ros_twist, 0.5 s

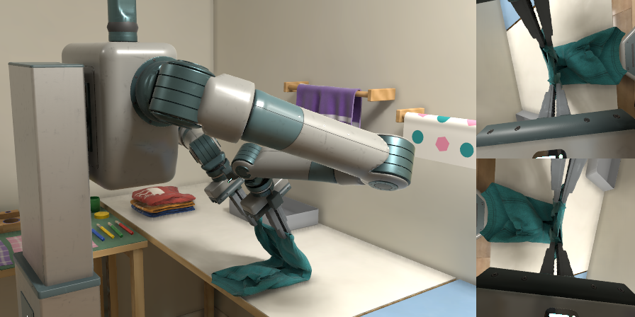R 467 -52 154, 54 14 -83, 84 1 55, 6. L 457 70 154, 54 -14 -83, -84 0 -55, 5. Base. Camera -386 -1113 631, 54 82 -20, 83 -55 1

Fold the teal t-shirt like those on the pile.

right_twist: {linear: {x: -0.095, y: 0.000, z: -0.044}, angular: {x: 0.00, y: -0.24, z: 0.00}}
right_gripper: {position: 0.001}
left_twist: {linear: {x: -0.079, y: -0.003, z: -0.038}, angular: {x: 0.00, y: -0.21, z: 0.00}}
left_gripper: {position: 0.003}
cmd_vel: {linear: {x: 0.000, y: 0.000}, angular: {z: 0.000}}
